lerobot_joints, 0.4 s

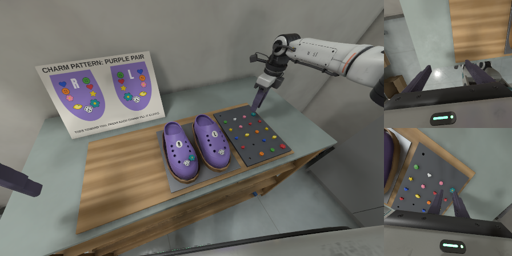R joints 94 36 -107 50 -77 80 -26, 608 -361 904, 1 3 -100, 61 -79 -2, 31. L joints 107 94 -85 135 -75 106 -124, 271 368 1022, 0 0 -100, 22 -98 0, 110. Torso joints 368. Base. Head -7 49. Camera 147 -10 1333, 65 -8 -76, -12 -99 0
{"right_j1.pos": 93.9, "right_j2.pos": 36.4, "right_j3.pos": -106.7, "right_j4.pos": 49.6, "right_j5.pos": -76.6, "right_j6.pos": 80.4, "right_j7.pos": -26.3, "right_grip.pos": 24, "left_j1.pos": 107.1, "left_j2.pos": 93.7, "left_j3.pos": -85.3, "left_j4.pos": 135.1, "left_j5.pos": -75.1, "left_j6.pos": 105.9, "left_j7.pos": -123.7, "left_grip.pos": 86, "t1.pos": 367.5, "forward.pos": 0.0, "left.pos": 0.0, "turn_left.pos": 0.0, "pan.pos": -7.0, "tilt.pos": 49.2}

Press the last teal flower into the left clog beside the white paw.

{"right_j1.pos": 89.9, "right_j2.pos": 32.1, "right_j3.pos": -106.8, "right_j4.pos": 40.3, "right_j5.pos": -77.4, "right_j6.pos": 79.0, "right_j7.pos": -35.3, "right_grip.pos": 24, "left_j1.pos": 107.1, "left_j2.pos": 93.7, "left_j3.pos": -85.3, "left_j4.pos": 135.1, "left_j5.pos": -75.1, "left_j6.pos": 105.9, "left_j7.pos": -123.7, "left_grip.pos": 86, "t1.pos": 367.6, "forward.pos": -0.1, "left.pos": 0.0, "turn_left.pos": 0.0, "pan.pos": -7.0, "tilt.pos": 49.2}
